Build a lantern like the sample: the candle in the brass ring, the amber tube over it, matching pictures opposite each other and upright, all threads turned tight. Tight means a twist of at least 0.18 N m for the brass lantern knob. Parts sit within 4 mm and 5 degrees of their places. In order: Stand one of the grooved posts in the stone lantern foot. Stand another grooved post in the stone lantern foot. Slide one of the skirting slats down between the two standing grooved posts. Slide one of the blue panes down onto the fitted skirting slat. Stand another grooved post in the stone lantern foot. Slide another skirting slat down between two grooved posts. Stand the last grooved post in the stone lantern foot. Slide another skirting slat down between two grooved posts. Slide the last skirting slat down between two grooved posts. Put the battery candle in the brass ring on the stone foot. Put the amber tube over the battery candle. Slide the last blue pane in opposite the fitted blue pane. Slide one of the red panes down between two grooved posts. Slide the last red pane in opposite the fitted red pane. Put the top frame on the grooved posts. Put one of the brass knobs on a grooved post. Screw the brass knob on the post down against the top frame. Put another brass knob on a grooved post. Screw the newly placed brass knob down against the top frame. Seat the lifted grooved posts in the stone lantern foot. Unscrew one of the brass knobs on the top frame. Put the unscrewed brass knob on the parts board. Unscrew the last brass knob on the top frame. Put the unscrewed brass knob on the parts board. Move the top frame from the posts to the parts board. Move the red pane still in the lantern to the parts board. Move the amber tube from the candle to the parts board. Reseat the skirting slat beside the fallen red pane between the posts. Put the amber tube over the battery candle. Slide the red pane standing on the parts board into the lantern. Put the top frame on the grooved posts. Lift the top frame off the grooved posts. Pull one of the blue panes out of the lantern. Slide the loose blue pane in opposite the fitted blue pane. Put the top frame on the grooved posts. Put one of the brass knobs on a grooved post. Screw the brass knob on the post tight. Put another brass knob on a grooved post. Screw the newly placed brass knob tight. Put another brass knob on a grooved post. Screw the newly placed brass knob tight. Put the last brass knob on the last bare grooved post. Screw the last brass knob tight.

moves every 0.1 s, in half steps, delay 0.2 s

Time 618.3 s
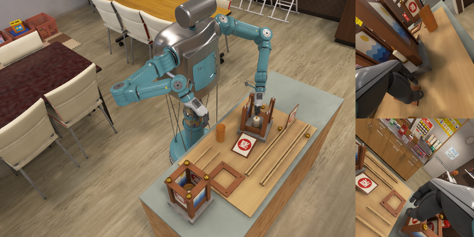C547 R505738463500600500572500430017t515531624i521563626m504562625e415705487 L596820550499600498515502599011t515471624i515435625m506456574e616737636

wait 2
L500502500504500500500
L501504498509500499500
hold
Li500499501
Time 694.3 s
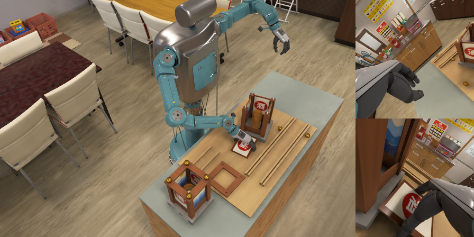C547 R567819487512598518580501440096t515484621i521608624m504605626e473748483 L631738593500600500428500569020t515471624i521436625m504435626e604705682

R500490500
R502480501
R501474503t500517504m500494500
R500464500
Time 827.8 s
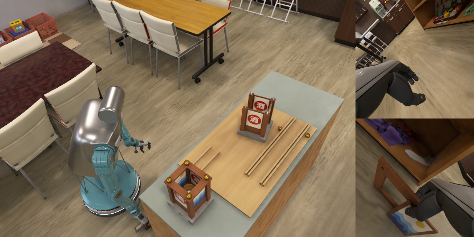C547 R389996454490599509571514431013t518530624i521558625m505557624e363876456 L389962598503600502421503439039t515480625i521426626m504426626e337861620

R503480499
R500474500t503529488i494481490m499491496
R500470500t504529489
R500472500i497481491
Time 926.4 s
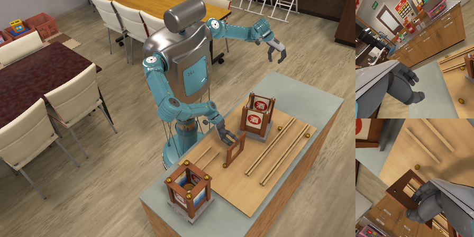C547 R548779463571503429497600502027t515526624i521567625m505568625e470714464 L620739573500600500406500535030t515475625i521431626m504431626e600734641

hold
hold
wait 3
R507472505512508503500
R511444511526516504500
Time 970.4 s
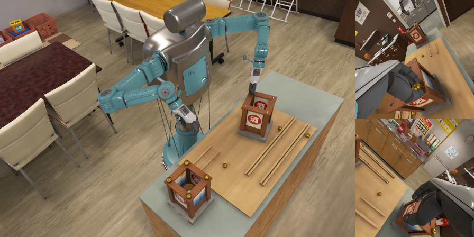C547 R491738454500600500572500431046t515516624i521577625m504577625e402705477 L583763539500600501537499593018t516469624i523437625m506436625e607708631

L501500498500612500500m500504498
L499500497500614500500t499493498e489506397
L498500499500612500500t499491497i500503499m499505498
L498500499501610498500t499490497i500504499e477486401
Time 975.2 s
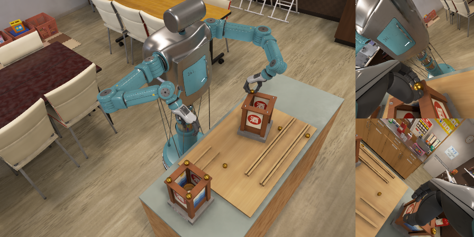C547 R491738454500600500572500431046t515516624i521577625m504577625e402705477 L583763539499600500596501471018t516470624i524436625m507437625e602712598

L501498498500498500500t500496499i500502499m500502499
L500500500500494500500t500501500i500499500m501500500
L500500500501460498500t500501500m501499500
L499500502501418498500t500502500i500498500m501498500
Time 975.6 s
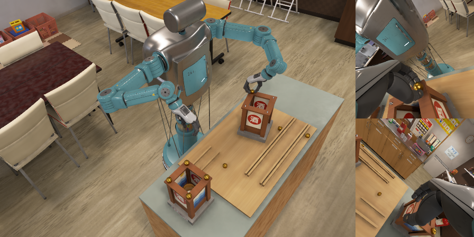C547 R491738454500600500572500431046t515516624i521577625m504577625e402705477 L583763539500600500596500471018t515470624i524436625m506437625e602712598

L501500503500394500500t500502500i500498500m500497500e523496599
L501500503499388502500t500505500i500495500m500495500
L499500502499390502500t500505500m500494500
L499500502498392499500e504480589
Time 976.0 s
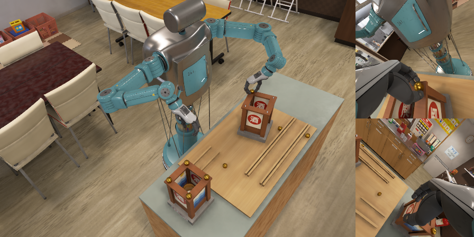C547 R491738454500600500572500431046t515516624i521577625m504577625e402705477 L583763539501600500598499521023t515472624i524434625m507435625e606712610

L499498502498400499500
L497498501499410502500
L497500501499416502500
L498502499499418502500e497510512
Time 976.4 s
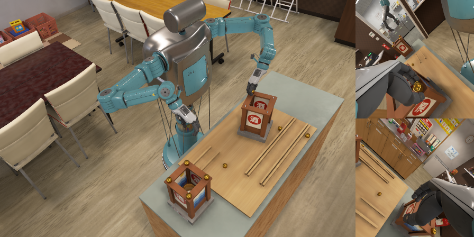C547 R491738454500600500572500431046t515516624i521577625m504577625e402705477 L583763539501600500555499584033t515477624i524430625m507429625e607709628

L498500499500416500500e499536497
L500500500500408500500e499550480
L501498498498398499500
L501498496498390499500i500499500
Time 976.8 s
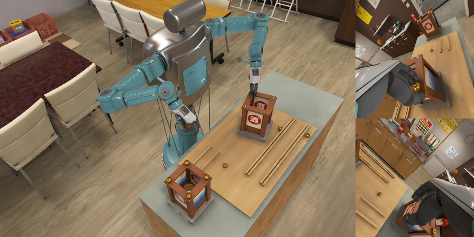C547 R491738454500600500572500431046t515516624i521577625m504577625e402705477 L582764539500600501497499600033t515477624i524430625m507429625e607711632

L500500496498388499500t501496500i500501500m499502500
L500500496500386500500t500500501i500500501e489508386
L499500497502386501500t500497500i500504500m500505500e482476381
L500498500503410499500t500497500i500504500m500505500e483458407
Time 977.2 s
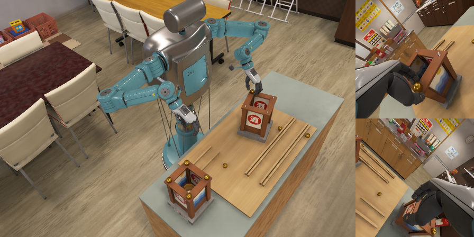C547 R491738454500600500572500431046t515516624i521577625m504577625e402705477 L582763539499600500428500569032t515477624i524429625m507429625e606718618

L502498501501454496500t500496500i500505500m500505500
L502500501503510499500t500497500i500504500
L501502503502564501500t500497500i500503500m500502500e518482559
L501500503500598500500i500501499
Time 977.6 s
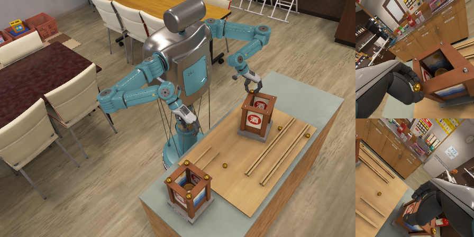C547 R491738453500600500572500431046t515516624i521577625m504577625e402705477 L582763539500600499401500515024t515473624i524433625m506435625e603713600

L499500502500610500500t500493498i499502499m500503498
L500500500500610500500t501488497i499505499m500506498e510486607
L502500501500608500500t501486496i499506499m500508497
L502500501499602502500i499506498
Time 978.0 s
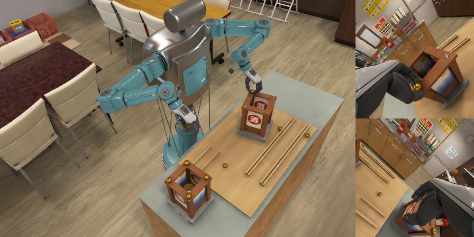C547 R491738454500600500572500431046t515516624i521577625m504577625e402705477 L582763539500600501427499569020t516471624i524436625m506436625e607710616

L502500501499592502500t500486496i499508498m500509497
L502500501499586502500i499507498
L503500499499584502500
L503500499498582499500m499508497
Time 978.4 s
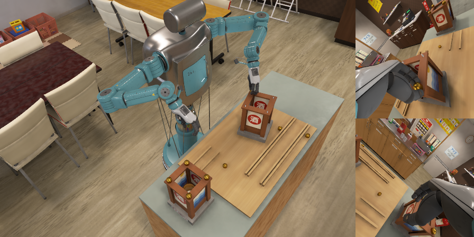C547 R491738454500600500572500431046t515516624i521577625m504577625e402705477 L582763539500600501485499599018t516470624i523437625m507437625e607708631

L501500498498584499500t499488497i499505499m499507498
L501500498500592500500t499490497i499504499m499506498e502528451
L501500498500604500500
L501500498499612502500t499492498i500503499m500505498
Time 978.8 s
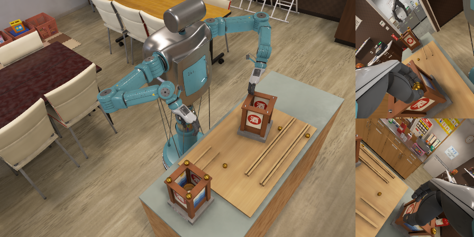C547 R491738454500600500572500431046t515516624i521577625m504577625e402705477 L583763539501600500551499586018t516470624i524438625m506437625e607709629

L501500498500614500500t498493498
L498500499500612500500i500502499m500504498e483500396
L498500499501610498500t498495499m500504499e476486396
L500500500501574498500t500498500i500501500m500502500
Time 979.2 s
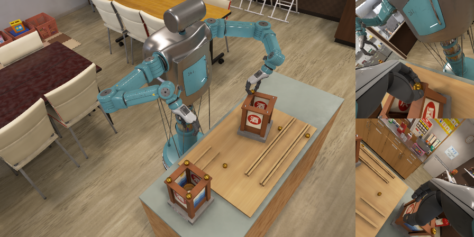C547 R491738454500600500572500431046t515516624i521577625m504577625e402705477 L583763539500600500597500525018t516470624i524437625m506437625e606714612

L500500500501526498500t501500500i500500501m500499500
L502500501501468498500t501501500i500499500
L501500503501420498500t500501500i500498500m500498500e521496573
L501500503501394498500t500502500i500497500m500498500
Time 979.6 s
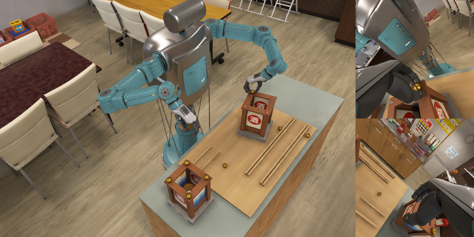C547 R491738454500600500572500431046t515516624i521577625m504577625e402705477 L583763539499600500596501473020t516471624i524437625m506436626e603713598

L499500502500388500500t500504500i500495500m500495500
L499500502499388502500t499504500i500495500m500495500e510484596
L499500502500392500500i500496500
L498498499498400499500t499502500m500498500
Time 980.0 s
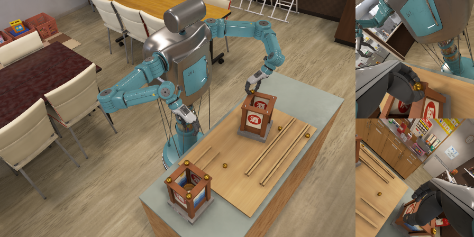C547 R491738454500600500572500431046t515516624i521577625m504577625e402705477 L583763539501600500592499540025t516474624i524434625m506433626e607712616

L498498499497410501500
L497500501499416502500i500499500
L497500501500416500500e499512519
L498500499500416500500e499540502
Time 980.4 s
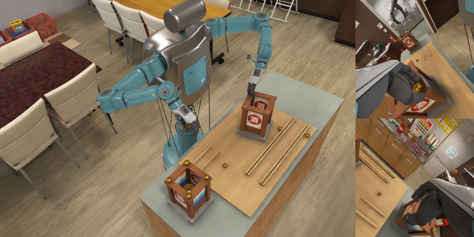C547 R491738454500600500572500431046t515516624i521577625m504577625e402705477 L583763539501600501541499591032t515477624i524430625m506430626e607707630

L501500498498408499500e499550480
L501500498498398499500
L501498498498390499500t500498500i500501500m500501500
L501498496500388500500t500493499i499503500m500504499
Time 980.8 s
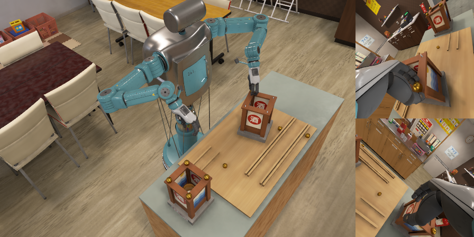C547 R491738454500600500572500431046t515516624i521577625m504577625e402705477 L582764539500600501480499598033t515477624i524429625m506429626e607713630

L500500496500388500500t500498500i500501500m500502500e489506386
L499500497501388498500t500496500i500505500m500505500e482476381
L500498500501408498500t500497500i500505500m500504500e483458407
L500498500503454499500
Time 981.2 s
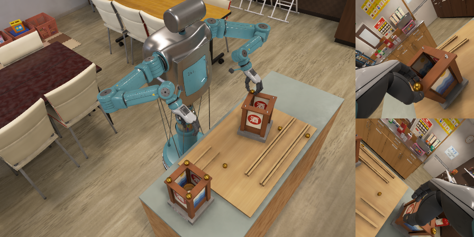C547 R491738454500600500572500431046t515516624i521577625m504577625e402705477 L582763539499600500415499553027t515473624i524431625m506432625e606717611

L502500501503510499500t500496499m500502499
L501502503503564499500t501490498i500503499m500505498
L501502503500598500500t501485496i499506498m500508497e521482594
L501500503500610500500i499507498
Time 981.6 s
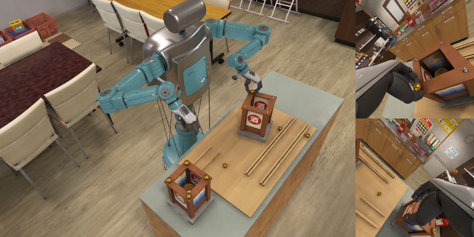C547 R491738454500600500572500431046t515516624i521577625m504577625e402705477 L582763539500600500402500521021t515471624i524436625m506435625e604712601

L501500503500610500500t500486495i499507498m500509497
L502500501500608500500e502488593
L502500501499602502500t500486496
L502500501499594502500
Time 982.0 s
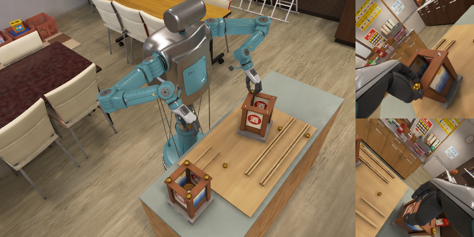C547 R491738454500600500572500431046t515516624i521577625m504577625e402705477 L582763539500600501442499582017t516468624i524437625m506436625e607709621

L502500501499588502500
L503500499499584502500
L503500499498582499500t499488496i499506498m500507497
L501500498498582499500t499489497i499505499m500506498
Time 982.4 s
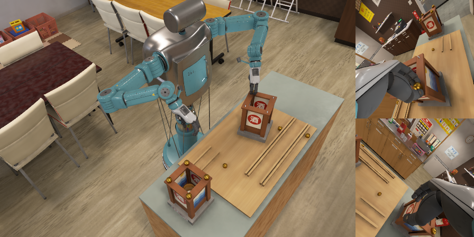C547 R491738454500600500572500431046t515516624i521577625m504577625e402705477 L583763539500600501509499600017t516469624i524437625m506436625e607707632

L501500498500592500500t499490497i499504499e502530451
L501500498500604500500
L501500498500612500500t499491497
L499500497500614500500
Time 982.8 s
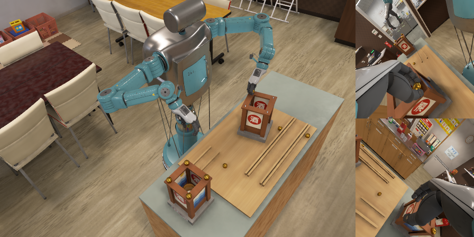C547 R491738454500600500572500431046t515516624i521577625m504577625e402705477 L583763539501600501565499576018t516469624i524437625m506436625e607710626

L499500497500614500500i500504499m500505498e482500394
L499500497500610500500t498490497m500506498e476486398
L498500499501576498500t498488497i500505499
L498500499501532498500
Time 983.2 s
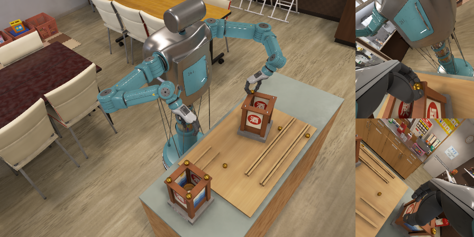C547 R491738454500600500572500431046t515516624i521577625m504577625e402705477 L583763539500600499600500505018t516469624i523437625m506436625e605714606

L500500500501508498500
Lt497490497i499504498
Lt497491497m500505498
Lt497493498i499502499m500504499
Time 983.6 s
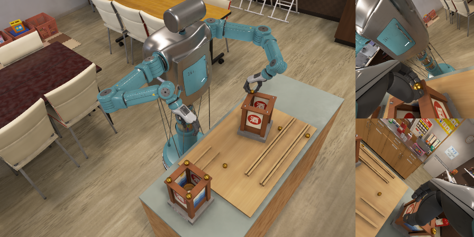C547 R491738454500600500572500431046t515516624i521577625m504577625e402705477 L583763539499600499596501471018t517469624i524437625m506436625e603712598

L500500500501498498500t499497499i500501500m500502499
L500500500500494500500t500499500i500500501m500499500
L500500500500464500500t500501500i500499500m500499500
L499500502500424500500t500501500i500498500m500498500e520498568
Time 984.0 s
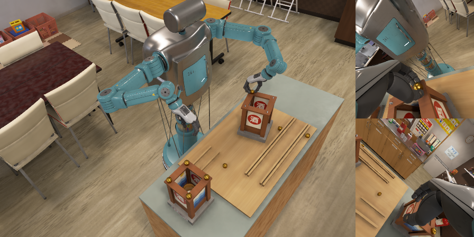C547 R491738454500600500572500431046t515516624i521577625m504577625e402705477 L583763539500600500596500472019t517470624i524436625m507436625e602712598

L501500503500396500500t500502500i500498500m500498500
L501500503500388500500t500504500i500496500m500496500
L499500502500390500500t499505500i500495500m500495500e511484599
L499500502499392502500
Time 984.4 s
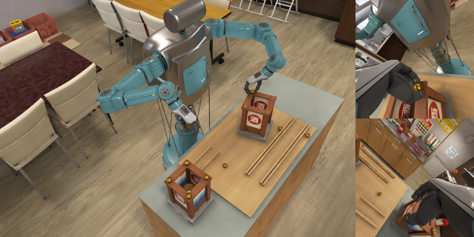C547 R491738454500600500572500431046t515516624i521577625m504577625e402705477 L583763539501600500598499519023t517472624i524434625m507434625e606712610

L500498500497400501500
L499498502498410499500t499501500
L497498501499418502500
L498498499499446502500
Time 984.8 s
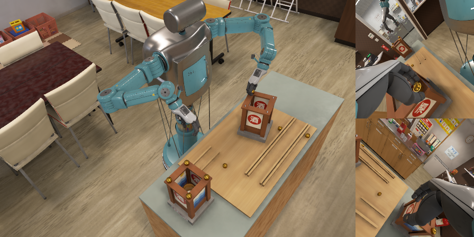C547 R491738454500600500572500431046t515516624i521577625m504577625e402705477 L583763539501600500556499583032t516476624i524430625m507429625e607708628

hold
hold
hold
L503502499t500498500i500502500m500502500
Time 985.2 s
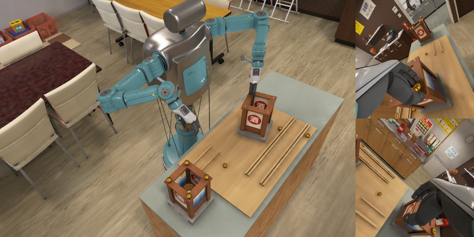C547 R491738454500600500572500431046t515516624i521577625m504577625e402705477 L583763539500600500520500598033t516477624i524429625m507429625e607706632

L503502499499500502500t500495500i500505500m500505500
Lm500505500
L502500501t499496500i500505500m500505500
Lt499500500i499500500m500501500
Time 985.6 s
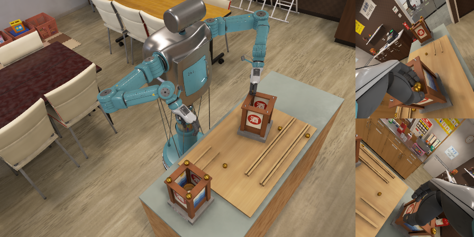C547 R491738454500600500572500431046t515516624i521577625m504577625e402705477 L583763539500600500520500598027t516474624i524432625m507432625e607706632

Lt500493498i499504499m500504498
Lt502481494i499509497m499509496
Lt503471489i498515495m499514494
Lt503472489
L500498500500506500500i498514495
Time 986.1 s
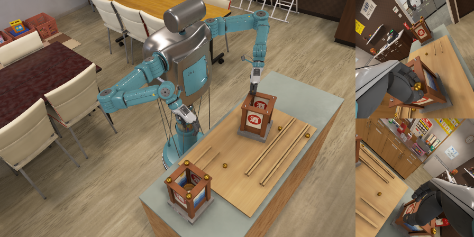C547 R491738454500600500572500431046t515516624i521577625m504577625e402705477 L583763539500600500520500598019t515470624i524436625m506436624e607706632

L500498500500514500500
L500500500500520500500
L500500500500524500500
L498498499500524500500t502480493i498511497m500508497
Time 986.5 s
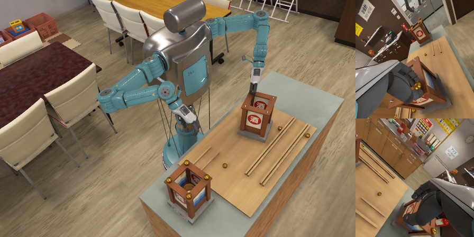C547 R491738454500600500572500431046t515516624i521577625m504577625e402705477 L583763539500600500525500597017t515468623i524436625m506437624e607707632

L498498499500524500500t502483494i498510497m500507497e501496492
L500500500500518500500m500507498
Lt501482494i498511497
hold
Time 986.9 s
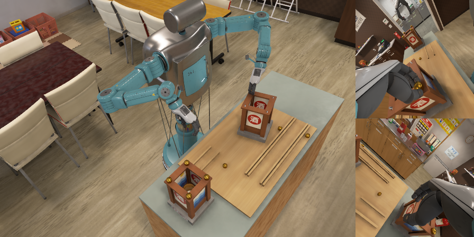C547 R491738454500600500572500431046t515516624i521577625m504577625e402705477 L583763539499600500542500591017t516468623i524436625m506438624e607707630

hold
L500500500500510500500
L500500500500520500500
L500500500500524500500
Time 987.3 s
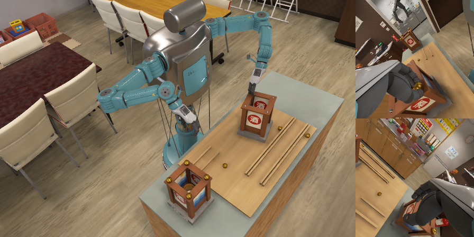C547 R491738454500600500572500431046t515516624i521577625m504577625e402705477 L583763539500600500545500589017t516469624i523436625m506438624e607707630

L498500499500522500500
L498500499500514500500
hold
hold
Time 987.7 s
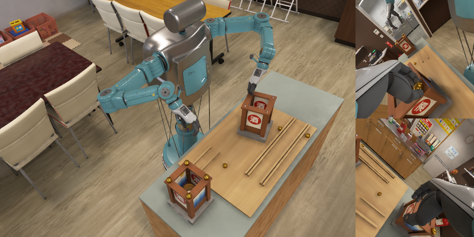C547 R491738454500600500572500431046t515516624i521577625m504577625e402705477 L583763539499600500558501582017t516469624i523436625m506438624e607708628

L500500500501510498500t500477491i498513495m499508496
L500500500501520498500t501475490i498515495m499510496
L500500500500524500500t500476491i498514495m500509496
L500500500500522500500t500482494i499511497m500506498
